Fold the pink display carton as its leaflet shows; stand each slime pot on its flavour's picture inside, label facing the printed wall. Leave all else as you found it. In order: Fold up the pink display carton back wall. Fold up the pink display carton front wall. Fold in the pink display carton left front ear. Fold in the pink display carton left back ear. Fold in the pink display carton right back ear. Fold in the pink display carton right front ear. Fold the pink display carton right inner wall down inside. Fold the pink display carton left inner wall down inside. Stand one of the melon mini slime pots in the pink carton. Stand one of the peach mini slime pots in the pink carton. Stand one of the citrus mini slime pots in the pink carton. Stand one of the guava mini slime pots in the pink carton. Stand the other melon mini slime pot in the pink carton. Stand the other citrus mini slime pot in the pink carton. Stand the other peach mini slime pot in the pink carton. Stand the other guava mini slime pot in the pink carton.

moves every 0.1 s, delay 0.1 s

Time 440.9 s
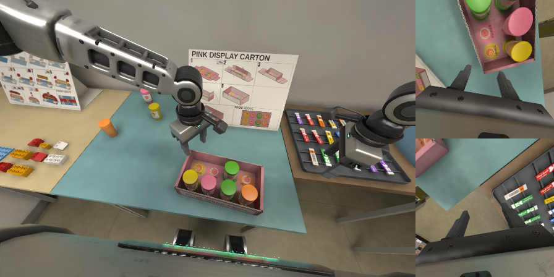C552 R588589302500600500552500586073e630523245 L489592322500600499429500429059e426506313 E506552

L466500541e478502492
L466500541
L467501540
L467501540500500501504
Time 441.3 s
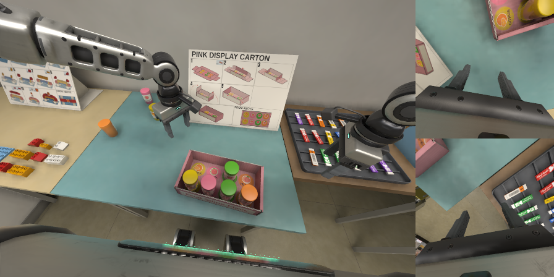C552 R588589302500600500552500586073e630523245 L474592340500600500430500429063e415509310 E506552

L467500541
L466500541e497507500
L466500540e500506501
L466500540501500500504e503508503
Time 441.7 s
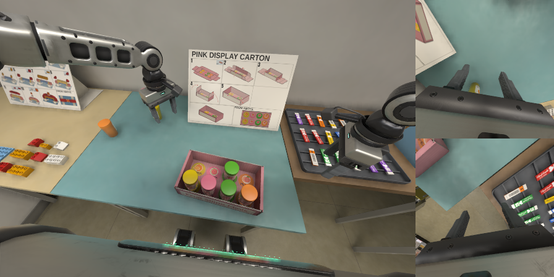C552 R588589302500600500552500586073e630523245 L457592360500600500430500429067e412513309 E506552

L467500541
L468501540
L471501535
L477500528
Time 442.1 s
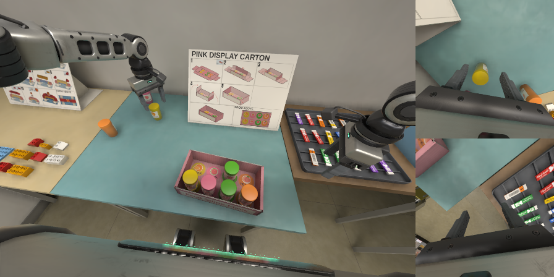C552 R588589302500600500552500586073e630523245 L443592377500600500430500429071e417519312 E506552

L487499516
L496500506
L500500501
hold
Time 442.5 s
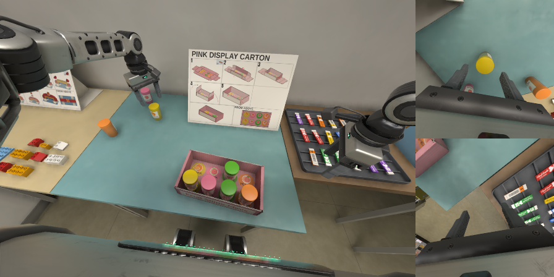C552 R588589302500600500552500586073e630523245 L439592381500600500430500429071e420521314 E506552

L500501500500500500497
L500506500
L501511500500500500497
L501515500
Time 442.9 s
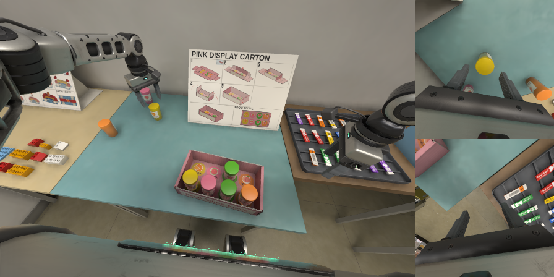C552 R588589302500600500552500586073e630523245 L439595381500600500430500429065e420523314 E506552

L501517500
L500515500
L500510500
L500505500
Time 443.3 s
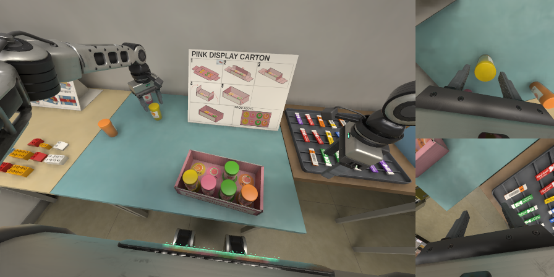C552 R588589302500600500552500586073e630523245 L439601381500600500430500429065e421526314 E506552

L501501500500500500497
L501500500500500500497
L500500500500500500481
hold
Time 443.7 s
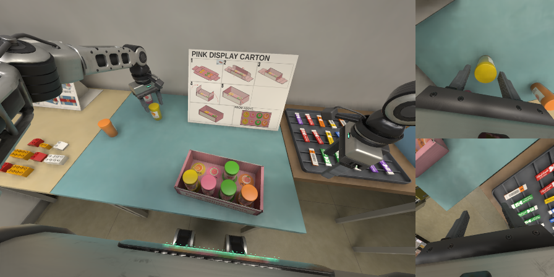C552 R588589302500600500552500586073e630523245 L440601381500600500430500429046e421527314 E506552

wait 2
L500498499
Re500501500 L503490496e497488499
L507481491
L515477480500499500500
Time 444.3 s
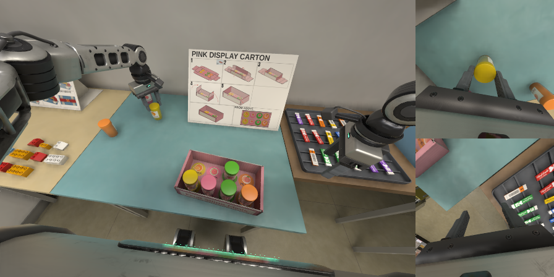C552 R588589302500600500552500586073e630524245 L440600380500600500430500429046e420525314 E506552

L523477469
L528477463500498500500
L529476461
L530476461499499500500e492478491
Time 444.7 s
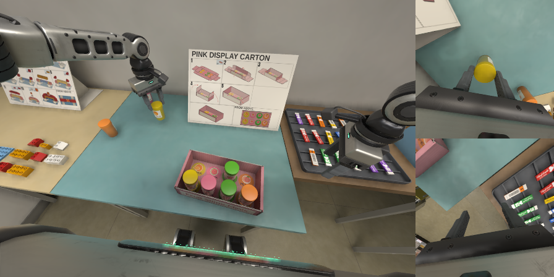C552 R588589302500600500552500586073e630524245 L449590368500600501431500428046e412514309 E506552

L530478461499499500500e496480493
L531482460499498500500e498483494
L532486458e501485496
L533491457500499500500e506487499
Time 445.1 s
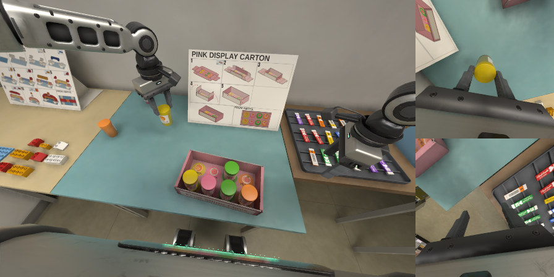C552 R588589302500600500552500586073e630524245 L463581351500600501433500426046e410506306 E506552

L533496457500499500500e509489501
L533499458499498499500e512491503
L533500458e517491505
L532499458500499500500e521490506
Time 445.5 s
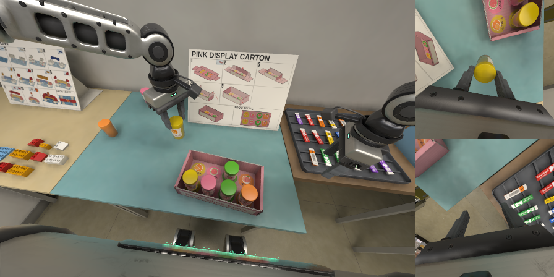C552 R588589302500600500552500586073e630524245 L477578332500600500434500425046e413501306 E506552

L530500460500499500500e525492507
L524500468e521493505
L517500478499499500500
L508499489
